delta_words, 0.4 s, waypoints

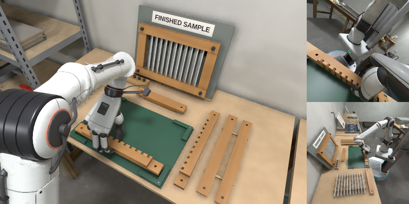R -156 676 449, 3 100 -1, -50 0 -86, 34, tips 22 40 176, 33 95 177, 9 95 177, -14 61 80, -31 60 72. Base. Camera 736, 0 71 70, 100 0 0

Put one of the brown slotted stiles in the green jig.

R right 1 down 5 close 14t502527492i498486496m500486495r500500500l501499500
